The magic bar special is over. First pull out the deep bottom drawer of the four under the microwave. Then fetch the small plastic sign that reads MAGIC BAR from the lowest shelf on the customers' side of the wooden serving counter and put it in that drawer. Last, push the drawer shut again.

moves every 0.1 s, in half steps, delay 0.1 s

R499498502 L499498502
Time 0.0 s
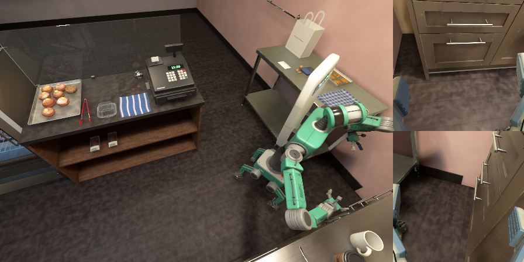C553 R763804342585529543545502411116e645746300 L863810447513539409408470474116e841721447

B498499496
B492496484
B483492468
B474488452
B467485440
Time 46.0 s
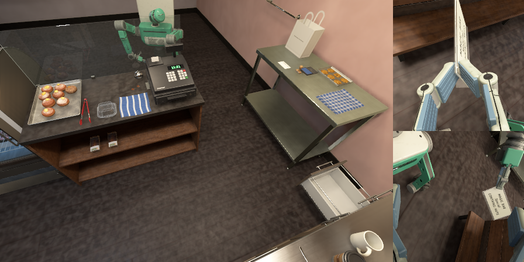C553 R362827777584551520548449429116e305714770 L438853747467563430412453499003e442739757

B497569571
R498498501 B496570572
B496569571
B497565566
B498559560
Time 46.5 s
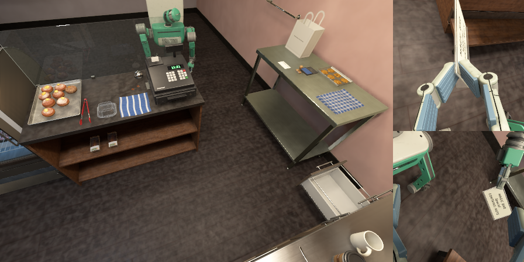C553 R416827776576551540564449443116e362714756 L498853766485563424415453478003e497739777

B498551552
B499541543
B500530532
B500519520
hold
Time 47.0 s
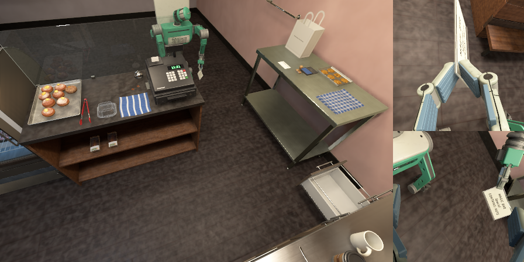C553 R450827783569552551573449454116e403715754 L532853786497563422419452465003e532739798

hold
hold
hold
hold
L501498502 B500500500
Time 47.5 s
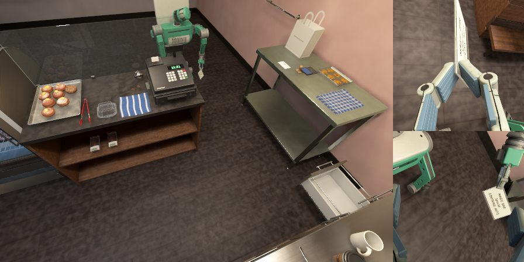C553 R450827783569551552573449454116e406715754 L532852786498563422419453464003e534738800

B502501500
B507505499
B514511498
R502498501 B521517498
B528523498
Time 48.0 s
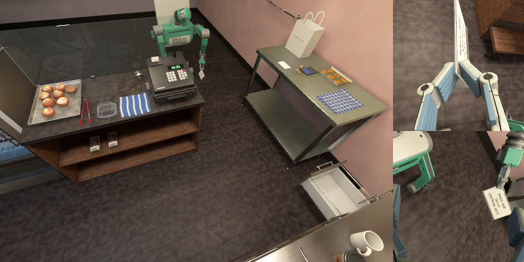C553 R454827780569551551572449454116e409714752 L536852784498563422419453464003e537739798

B534528497
B540533496
B545536496
B549540495
B552543495
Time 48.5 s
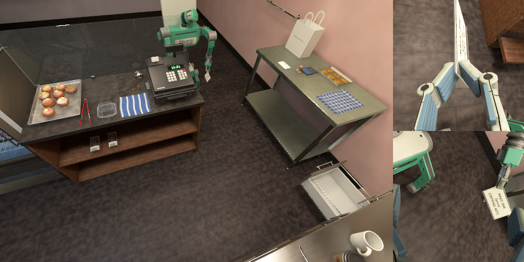C553 R476827769569551551572449453116e428714742 L557852772497563422419453465003e558739787

B555545495
B558546495
B558547494
B558548494
B556547495
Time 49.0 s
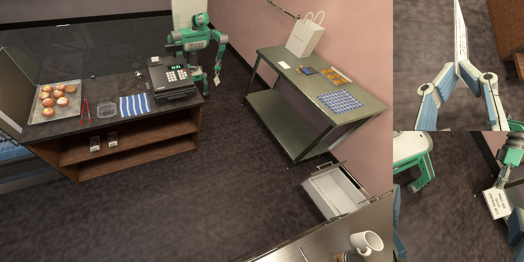C553 R507827751570551549571449452116e458714726 L588853752495563423418453467003e589739768

B555545495
B552542495
B549539496
B544536496
B539532496
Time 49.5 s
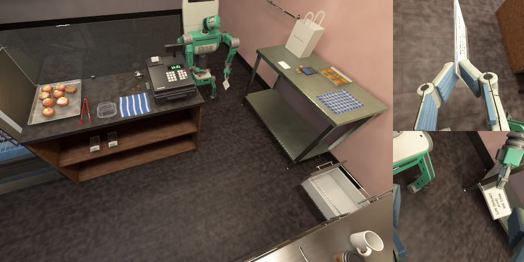C553 R536827735571551548570449451116e487715710 L618853734494563423418453468003e618739749

B533527497
B527522498
B520516498
B513511499
hold
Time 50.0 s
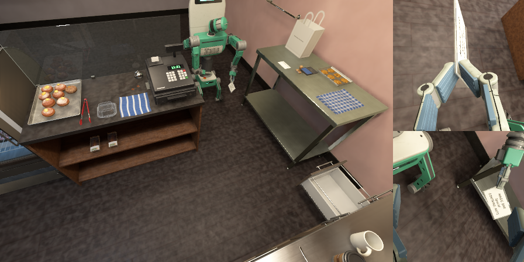C553 R551827725571551548570449450116e504715700 L633853724493563423418453469003e635739738

B503501500
B504499500
B508500500
B511500500
B515501500
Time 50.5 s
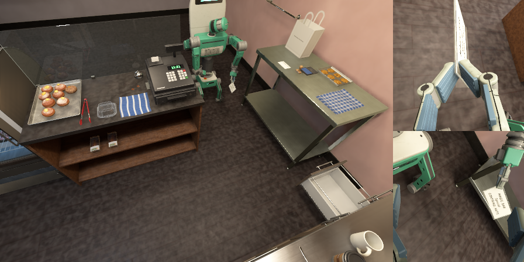C553 R552827723572551547570449450116e506715697 L634852722494563423417453469003e637739736

B519500500
B523500500
B527500500
B530500500
B533499500
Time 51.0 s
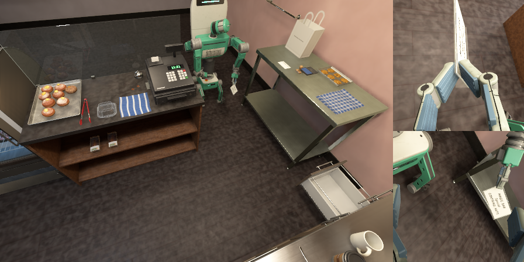C553 R556827713572551547570449450116e510715688 L638852711493563423417453469003e641739726

B536499500
B539500500
B543500500
B546500500
B549499500
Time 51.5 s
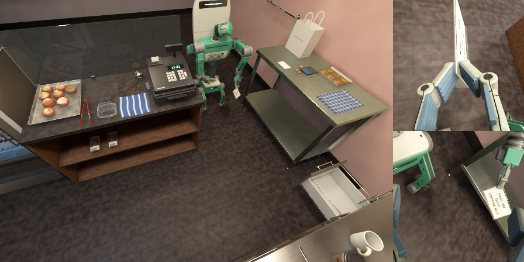C553 R563827694572551547570449450116e516715670 L645852693493563423417453469003e648739708

B552500500
B554500500
B557500500
B560499500
B562499501
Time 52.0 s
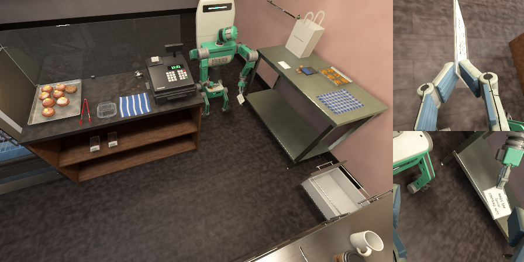C553 R572827668572551547570449450116e525715645 L654852667493563423417453469003e657739683

B564499501
B566500500
B569500500
B571500500
B573499500
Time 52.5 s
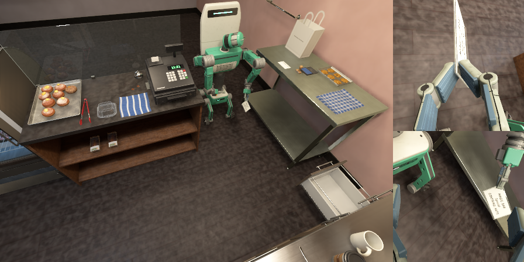C553 R584827637572551548570449450116e537715614 L666852636494563423417453469003e668739652

B574499500
B576499501
B577500501
B578500500
B579500500
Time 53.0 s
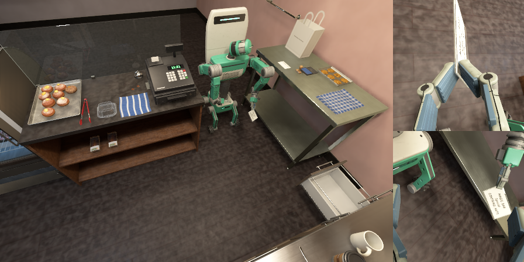C553 R597827600571551548570449450116e550715578 L679852599494563423418453468003e681739617

B580499500
B581499500
B581499500
B581500500
B581500500
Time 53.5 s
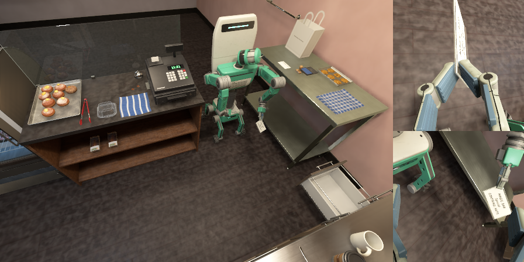C553 R611827562571551548570449450116e564715539 L693853561494563423418453468003e695739578

B583500501
B582499501
B582499500
B581499500
B580500500
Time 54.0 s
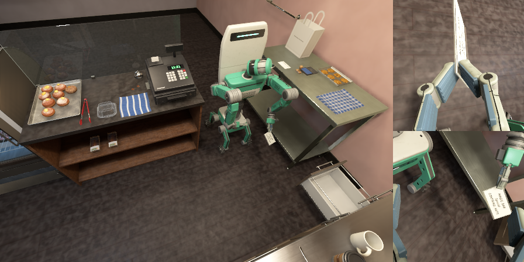C553 R626827522571551548570449450116e578715500 L708852522494563423418453468003e709739539

B580500500
B579500500
B578499501
B576499501
B575499500
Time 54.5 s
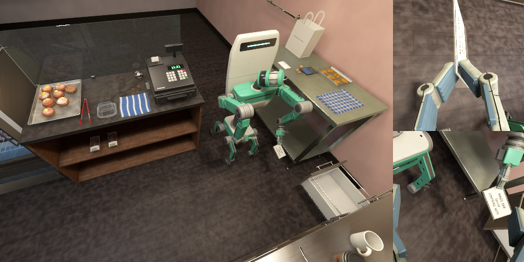C553 R640827484571551548570449450116e592715462 L722852484494563423418453468003e724739501

B573500500
B572500500
B570500500
B568500500
B566500500
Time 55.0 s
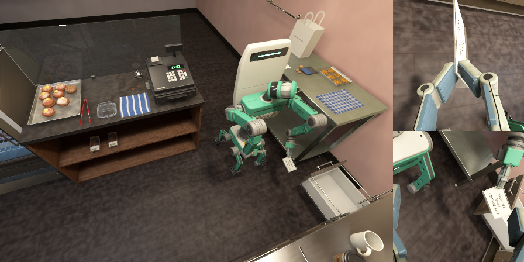C553 R653827450571551548570449450116e605715427 L734852449494563423418453468003e737739466

B564499501
B562499501
B559499500
B557500500
B554500500
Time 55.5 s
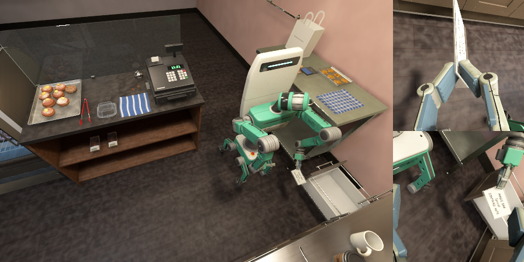C553 R664827420571551548570449450116e617715396 L745852419494563423418453468003e748739436

B551500500
B547500500
B545500500
B542499500
B539499500
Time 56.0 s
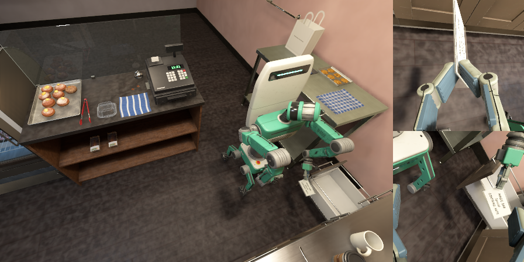C553 R672827397571551548570449450116e626715372 L754852396494563423418453468003e757739412

B535500500
B532500500
B529500500
B525500501
B521500500
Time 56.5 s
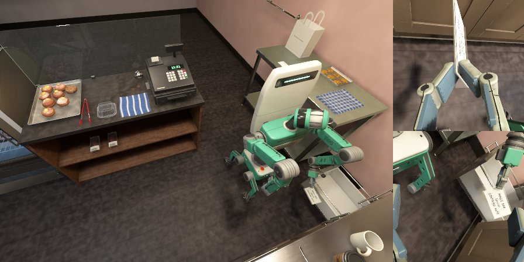C553 R678827381571551548570449450116e632715356 L760852380494563423418453468003e763739395

B518500500
B515500500
B511500500
B507500500
hold
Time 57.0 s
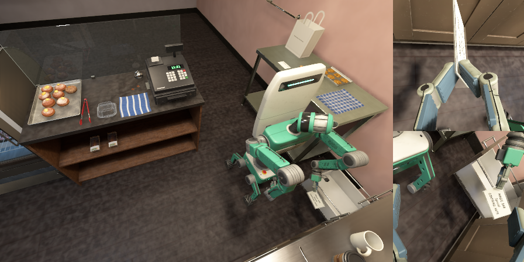C553 R681827374571551548570449450116e635715347 L763852373494563423418453468003e766739387

hold
hold
hold
hold
L510498503
L524496505499502498500
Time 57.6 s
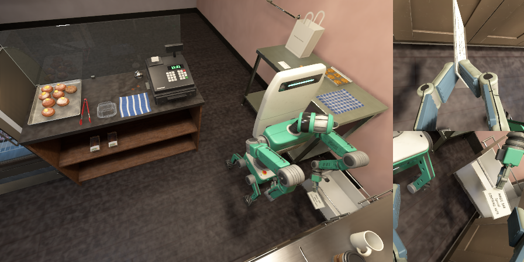C553 R681827373571551548570449450116e635715347 L763852373494563423418453468003e766739386

L543496508499506498500
L561496512497508495500
L583496516498510493500e550508513
L599496516496510491500e562508516
L611496520496512491500e567510520
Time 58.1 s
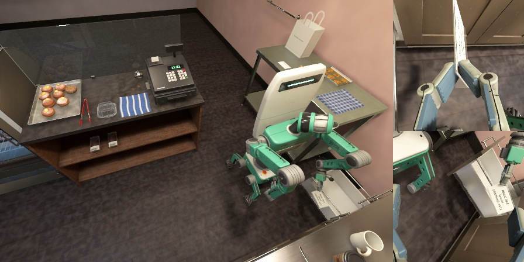C553 R681827373571551548570449450116e635715347 L775852375492562422415455473003e773739388

L615496521496512491500e565512521
L617496521496512491500
L615496521496512491500
L615496519496512491500
L615496519497512489500
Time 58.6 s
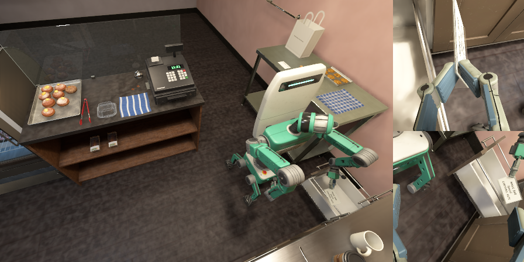C553 R681827373571551548570449450116e635715347 L804852380488561421409462484003e790742393

L611498520497512489500
L605504518497512489500e554532528
L594520513497512489500e552544528
L579538508496514486500
L558560502496514484500
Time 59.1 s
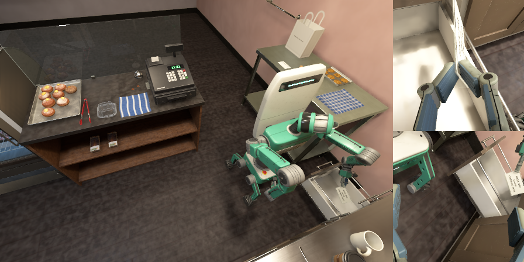C553 R681827373571551548570449451116e635715347 L832854384484560422405470496003e803750400

L541578495497512482500
L527596485497510482500
L518606480496510484500
L512610474497508489500
L511608470496504491500
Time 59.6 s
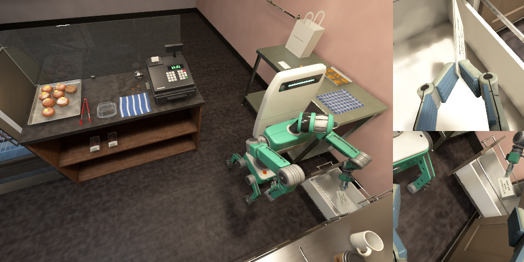C553 R681827373571551548570449451116e635715347 L843876382483560422402482508003e809773404

L509604467
L509598467
L506586473501498498500
L504576480
L501560488
